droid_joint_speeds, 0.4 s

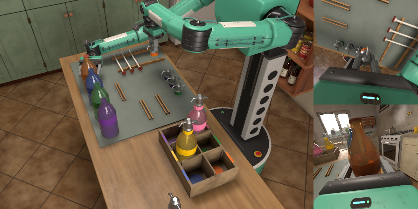R joints 49 18 -20 39 -62 71 -95, 819 -198 117, 37 93 1, 93 -37 0, 79. L joints 99 -6 -98 85 -80 87 95, 486 -157 197, -2 10 -100, 9 -99 -10, 27. Torso joints 701. Base. Camera 979 984 1055, -28 -64 -71, -91 42 -2

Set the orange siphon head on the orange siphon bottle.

[-0.03, 0.03, -0.01, 0.11, -0.01, -0.04, 0.08, 0.38, 0.02, 0.00, 0.01, -0.01, 0.02, 0.03, -0.01, 0.99, 0.000, 0.000, 0.000, 0.000]
